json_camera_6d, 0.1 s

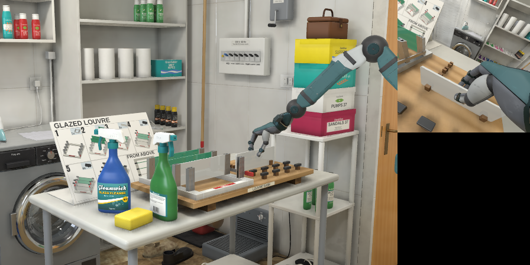R 229 80 1984, -30 95 -4, -69 -19 70, 17, tips 15 31 124, 21 63 125, 4 63 125. Base. Camera 520, 1 -99 -17
{"arm": {"position": [0.229, 0.080, 1.984], "rotation": [-0.659, -0.241, -0.713, -0.690, -0.186, 0.700], "gripper": 0.017, "thumb": [0.015, 0.031, 0.124], "index": [0.021, 0.063, 0.125], "middle": [0.004, 0.063, 0.125]}, "base": [0.000, 0.000, 0.000]}

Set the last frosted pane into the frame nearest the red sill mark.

{"arm": {"position": [0.229, 0.080, 1.984], "rotation": [-0.660, -0.239, -0.712, -0.688, -0.187, 0.701], "gripper": 0.008, "thumb": [0.015, 0.035, 0.124], "index": [0.021, 0.060, 0.125], "middle": [0.004, 0.058, 0.125]}, "base": [0.000, 0.000, 0.000]}
